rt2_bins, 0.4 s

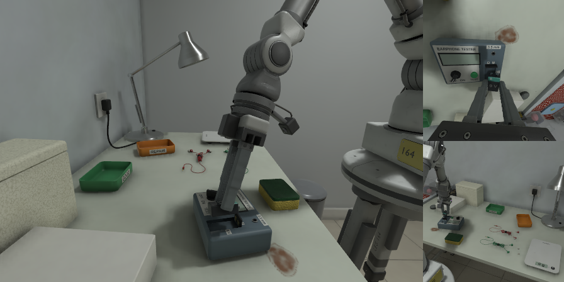R 527 221 822, 27 29 -92, -22 95 23, 26. Camera 559 552 1019, -2 -96 -28, -100 2 2

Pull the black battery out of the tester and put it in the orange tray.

0 131 121 131 128 128 126 255
